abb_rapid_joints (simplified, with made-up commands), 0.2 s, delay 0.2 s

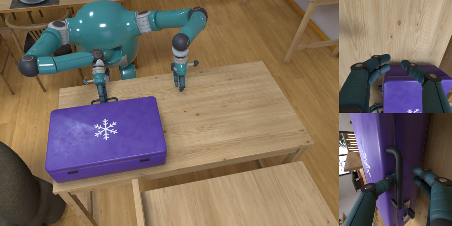R joints 124 51 -85 136 -137 101 112, 511 -56 110, 81 -2 -59, -59 -1 -81, 25, tips 0 1 142, 12 42 148, -12 44 148. L joints 139 83 -90 90 -73 95 36, 561 316 202, 10 0 -99, 99 0 10, 21, tips 0 20 145, 12 -18 147, -12 -18 147. Torso joints 331. Base. Camera 1386 76 1097, -60 14 -79, 21 98 1
T_ROB_R: MoveAbsJ [124.0,50.9,-85.0,136.0,-137.2,101.3,111.9], v10, fine, tool0;
T_ROB_R: g_MoveTo 24.9;
T_ROB_R: Set_thumb [0.0,1.0,142.4];
T_ROB_R: Set_index [11.5,41.9,148.0];
T_ROB_R: Set_middle [-11.5,44.1,147.7];
T_ROB_L: MoveAbsJ [139.1,83.4,-89.5,89.9,-73.1,94.9,36.2], v10, fine, tool0;
T_ROB_L: g_MoveTo 21.0;
T_ROB_L: Set_thumb [0.0,19.7,145.4];
T_ROB_L: Set_index [11.5,-18.3,146.8];
T_ROB_L: Set_middle [-11.5,-18.4,146.9];
Set_torso [331.2];
Set_base [0.0,0.0,0.0];

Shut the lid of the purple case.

T_ROB_R: MoveAbsJ [124.6,51.0,-84.1,136.6,-135.9,102.0,111.9], v40, fine, tool0;
T_ROB_R: g_MoveTo 32.9;
T_ROB_R: Set_thumb [0.0,-0.7,143.4];
T_ROB_R: Set_index [11.5,48.8,147.3];
T_ROB_R: Set_middle [-11.5,49.4,147.0];
T_ROB_L: g_MoveTo 21.2;
T_ROB_L: Set_thumb [0.0,19.5,145.8];
T_ROB_L: Set_index [11.5,-18.6,146.9];
T_ROB_L: Set_middle [-11.5,-18.1,147.0];
Set_base [0.1,0.0,0.0];
